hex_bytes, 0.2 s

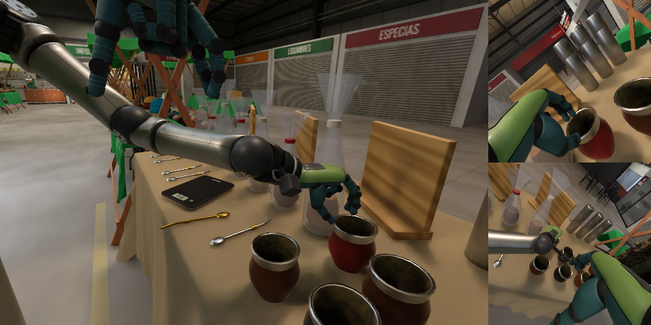R -94 0 263, 0 100 0, 97 0 26, 96, tips 15 -12 123, 24 105 124, 6 106 125, -10 40 67, -21 39 59. L 197 240 412, 46 88 10, -86 47 -19, 28, tips 15 -25 124, 24 -69 125, 7 -68 125, -10 -40 66, -22 -39 59. Camera 371, 0 31 95, 100 -1 0

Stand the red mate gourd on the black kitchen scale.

8008008008008008000008008008008008008008008008008008008008008008007FF80280D800800800B4A800800800800800800800800800800800800800800800
